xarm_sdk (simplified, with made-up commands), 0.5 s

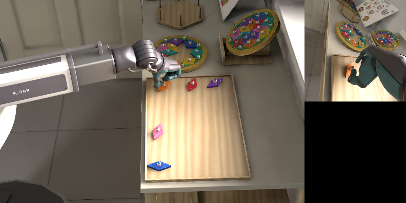R 579 390 28, 0 0 -100, 40 92 0, 8, tips 18 29 104, 18 66 105, 6 36 87, -8 32 78, -18 32 70. Camera 874 -870 1154, -19 70 -68, 97 22 -4
arm.set_servo_cartesian([579.2, 390.2, 28.0, 179.7, 0.2, 156.5])
arm.set_gripper_position(70)
arm.move_thumb(17.6, 28.6, 104.0)
arm.move_index(18.2, 66.5, 105.2)
arm.move_middle(6.5, 35.9, 86.8)
arm.move_ring(-8.3, 31.8, 78.2)
arm.move_little(-18.0, 32.3, 70.0)

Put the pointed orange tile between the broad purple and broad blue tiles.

arm.set_servo_cartesian([579.3, 389.9, 13.3, 179.8, 0.2, 152.7])
arm.set_gripper_position(3)
arm.move_thumb(17.6, 33.6, 104.0)
arm.move_index(19.2, 59.6, 104.0)
arm.move_middle(6.5, 35.5, 86.3)
arm.move_ring(-8.3, 31.2, 77.1)
arm.move_little(-17.6, 32.1, 70.2)
